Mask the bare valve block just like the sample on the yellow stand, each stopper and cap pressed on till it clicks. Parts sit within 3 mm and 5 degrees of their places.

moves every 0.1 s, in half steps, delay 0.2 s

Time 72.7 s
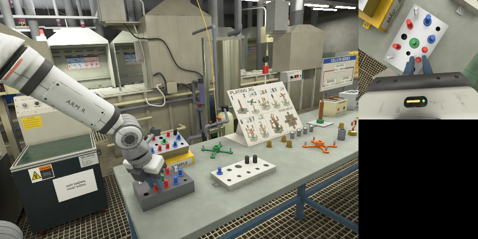C515 R473591389517592536590500456020e401480328

R508472508
R525462518500502500500
R550468531498504501500
R575482542498506501500
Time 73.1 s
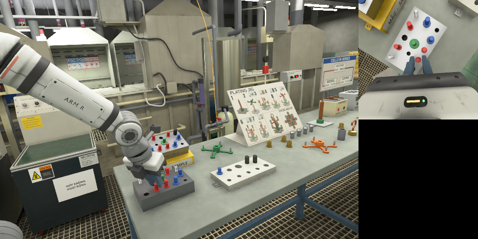C515 R474587390517592536590500456020e400480327

R592498548496510502500
R599504549498512501500
R597506550498512501503
R597506550497512499500
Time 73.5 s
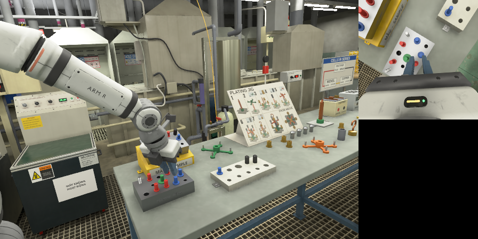C515 R487584396518592535588501452020e408481333

R597506550497512499500
R596506551498512501500
R592508548498510501500
R584514544498508501500
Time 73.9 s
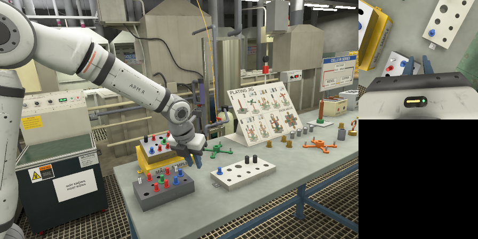C515 R510584407520593531583500445023e428487347

R565518535
R543524523
R521522513
hold
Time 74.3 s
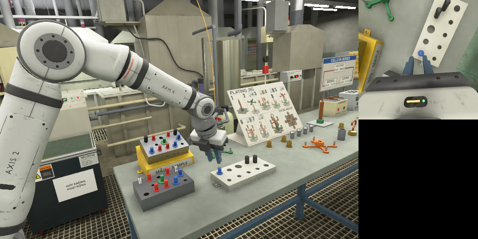C515 R526587414521593530581501441023e439493354

R500506504
hold
hold
hold
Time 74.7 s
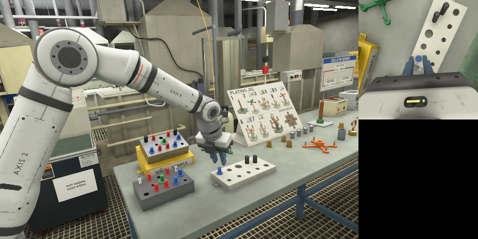C515 R527589415521593530581501441023e441494355

hold
R496512502
R496522502
R496536502
R498542501
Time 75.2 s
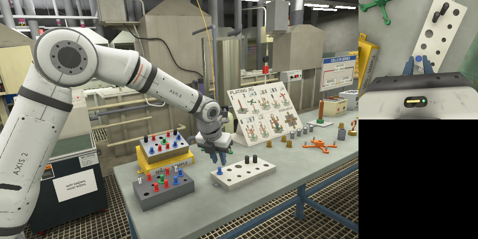C515 R527590415521593530581501441023e441495355

R498538501
R498526501
R497512503
hold
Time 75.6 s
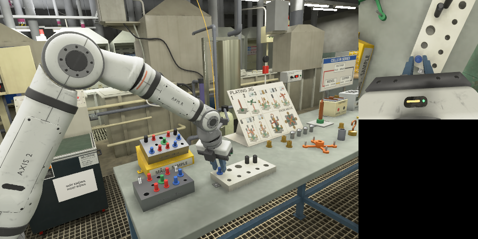C515 R527597415521593530581501441023e443496356

hold
R499502503500500500477
hold
hold
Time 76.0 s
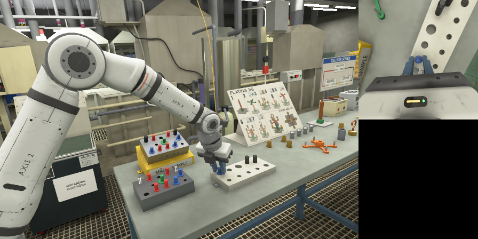C515 R527598415521593530581501441023e443496357

hold
hold
hold
hold
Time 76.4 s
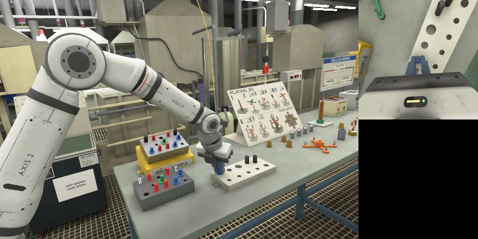C515 R527598415521593530581501441012e444496357

hold
R498500501
R498490501
R496474502
R497446503
R492424501
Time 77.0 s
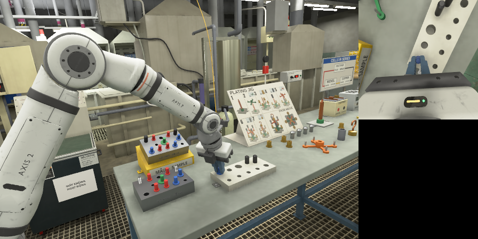C515 R527596415521593530581501441011e443496356

R469420487498498501500
R439432474498496501500
R412458462498492501500
R398482454498486501500
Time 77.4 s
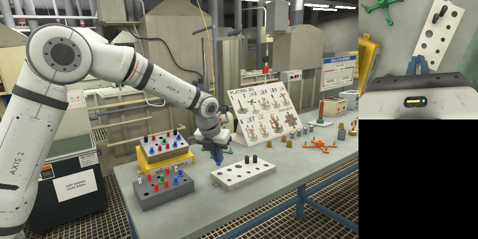C515 R525584414521593530581501441011e437492353

R392498450498482501500
R390500451500480500500
R388502452498480501500
R389502454498480501500
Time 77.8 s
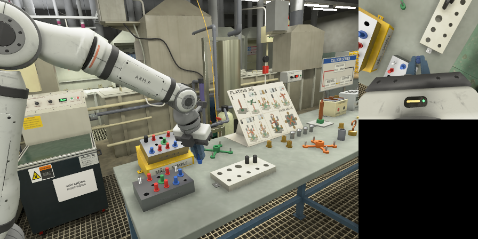C515 R504577404518593532586500450011e417483339

R391502453498480501500
R391502453498482501500
R396506455498486501500
R406512462499490503500
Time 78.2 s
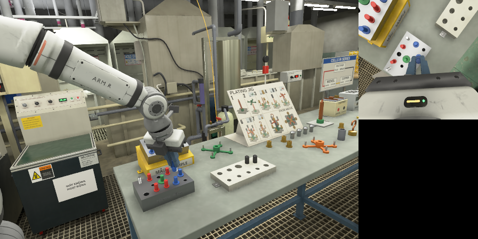C515 R483577394514593535592500462011e400480327

R432522473
R459528485
R481522497
R493512503
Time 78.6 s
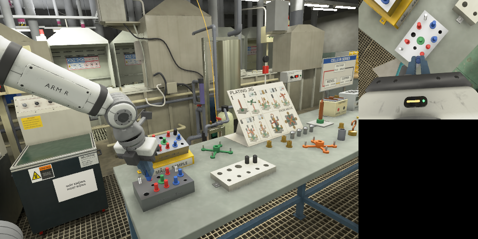C515 R466579386512593536595501467011e390481319

hold
R497504503
hold
hold
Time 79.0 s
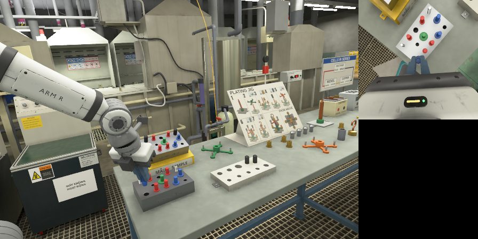C515 R465581385511593536595501468011e390481319

hold
R496512506
R496522506
R496532506
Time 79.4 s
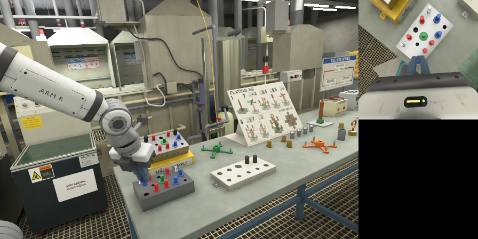C515 R465582385511593536595501468011e390481320

R498532505
R497528503497500499500
R497524503
R497522503
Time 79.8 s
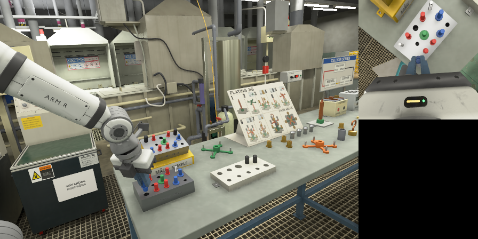C515 R465587386511593535595501468011e394480322

R498520505
R497514503
hold
R497502503
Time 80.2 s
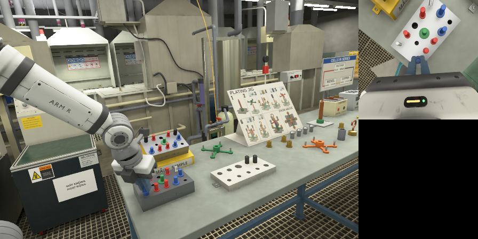C515 R465590386512593535595500468011e395480323

hold
hold
R498514505
R498524505
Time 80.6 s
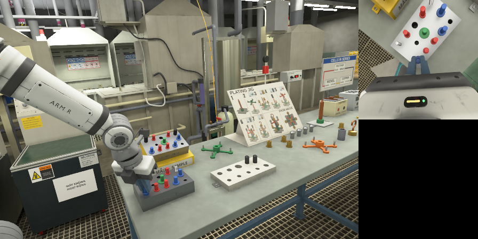C515 R465591386512593535595500468011e396480324

R499532507
R499530507
R498534510
R498530510
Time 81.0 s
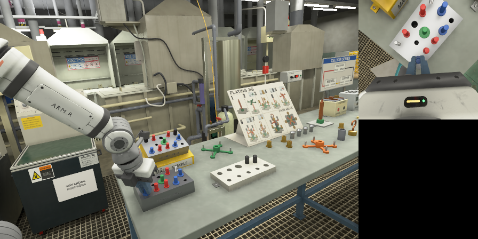C515 R465593386512592536595500468012e397480325

R498514505
R497500503
R496496502
hold
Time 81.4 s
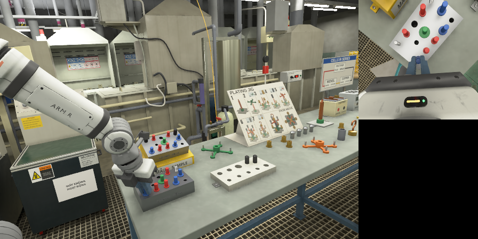C515 R465593386512593536595500468011e397480325

hold
R497496503498500501510
R497496503498500501509
hold
hold
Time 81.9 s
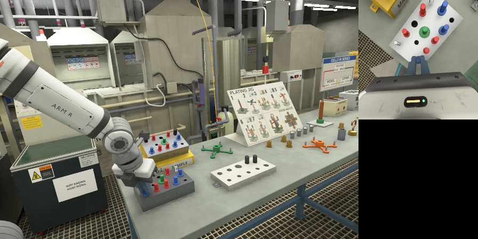C515 R465593386512593536595500468011e396480324

R497500503
R495490504
R500476504
R522464515498502501500
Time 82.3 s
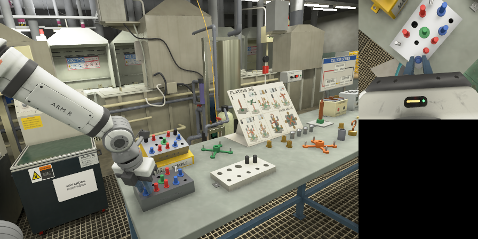C515 R465592386512593536595500468020e396480324

R547462528498504501500
R577476543500508500500
R594492551502512499500
R603502554501514497500
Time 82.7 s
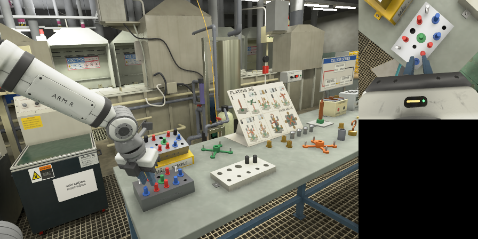C515 R469585388512593535594500467020e396480324

R604504556501516497500
R603504554503518497500
R605504553503520497503
R605504553503520497500
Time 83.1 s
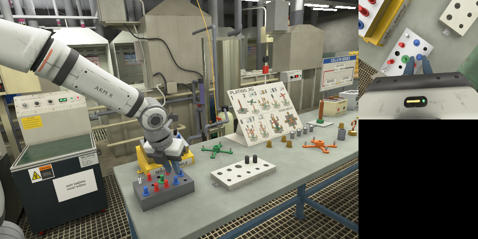C515 R492584399516592535590500457020e415482338

R603504554503520497500
R604504556505520496500
R604504556505520496500
R604504556503520497500
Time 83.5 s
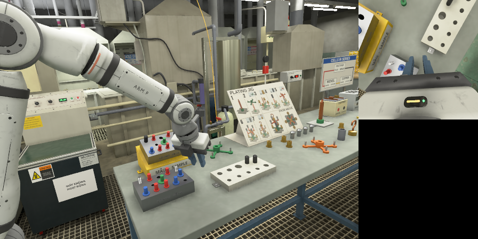C515 R513584409523591535584500446023e429488347

R603504554504518498500
R603504554504516498500
R603506552503514497500
R596508552503512497500
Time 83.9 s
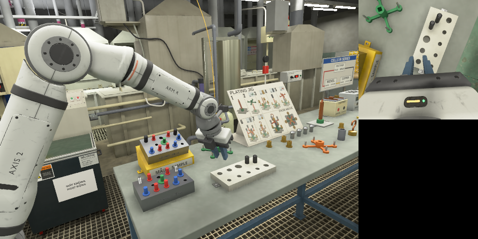C515 R532584418528590534577500436023e440494355

R586514548
R562520534
R538524523
R514516512
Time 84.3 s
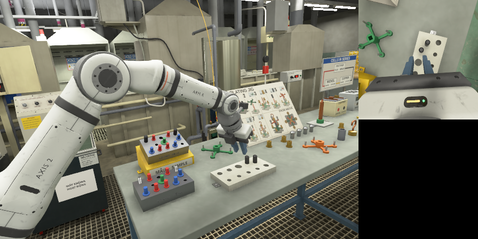C515 R552586427531589533572501431023e454506363

R502508506
hold
R496504502
hold
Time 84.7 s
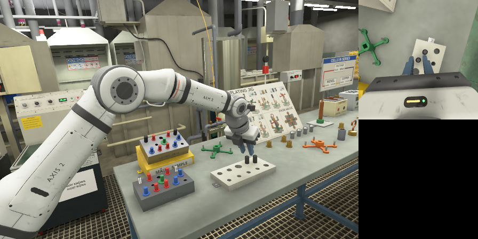C515 R557589430531589533572501431023e459511366

hold
hold
R497510503
R497520503
R496532502
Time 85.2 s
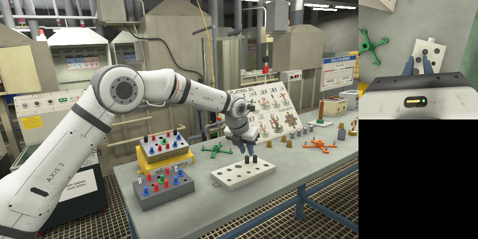C515 R557589430532589534572501431023e459511365

R496536502
R498530501
R499520503
R498510501
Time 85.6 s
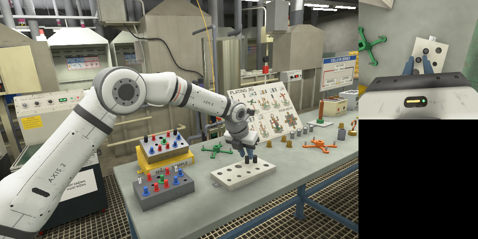C515 R557594430531589534572501431023e460512366

hold
hold
R499502503498502501477
hold
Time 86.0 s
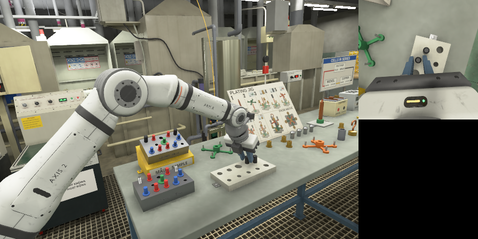C515 R557596430532589534572501431023e460512366

hold
hold
hold
hold
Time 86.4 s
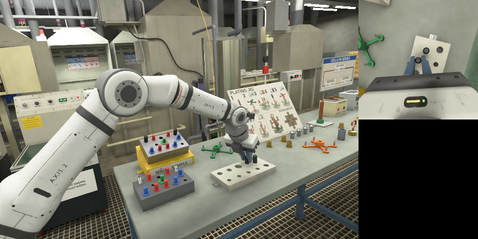C515 R557596430531589533572500430016e460513367

R496500502
R496490502
R496472502
R498446501
R496424500
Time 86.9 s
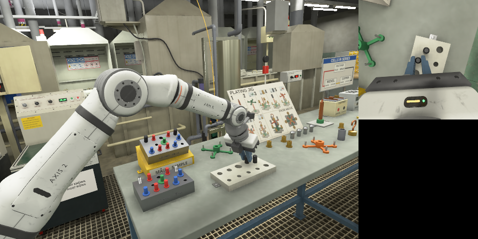C515 R557596430531589533572500430015e460512367

R485410500
R468412496500498500500
R434434489500492500500
R403462483500486500500
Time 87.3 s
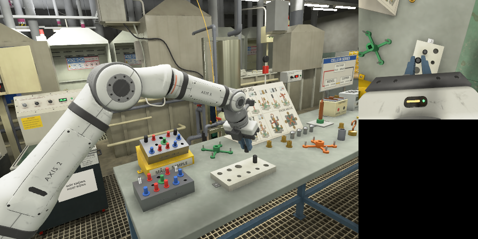C515 R556582430532589533572501430015e457509365

R385486480500480500500
R380496479498478501500
R381502477498476501500
R380502479498474501500
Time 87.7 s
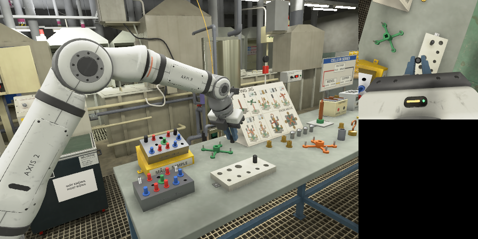C515 R539572427529588536577500437015e444497358

R380502479498472501500
R380502479498472501500
R382504479499476503500
R385510480499478503500
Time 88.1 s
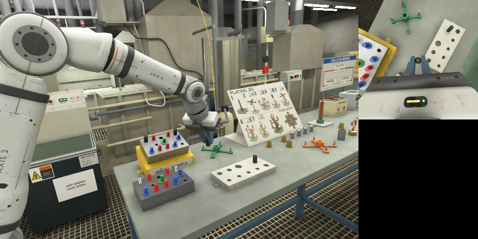C515 R513571421522589541588500453015e425486347

R400532484498484501500
R418554487498488501500
R450560495
R478550499
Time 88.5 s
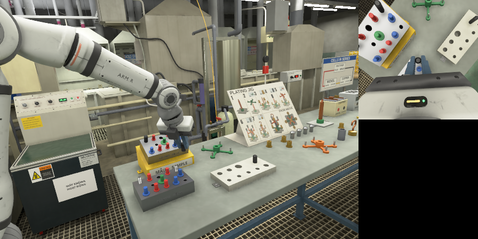C515 R494573417516588544594500465015e416483341

R494532502
hold
R496504502
hold
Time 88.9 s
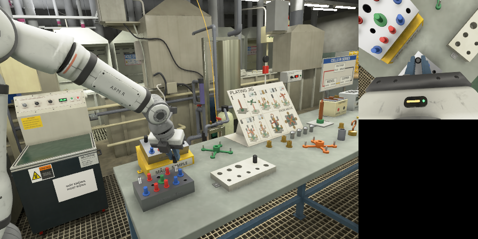C515 R488583416515589544595500467015e415483341

hold
hold
hold
R500508504
R498514505
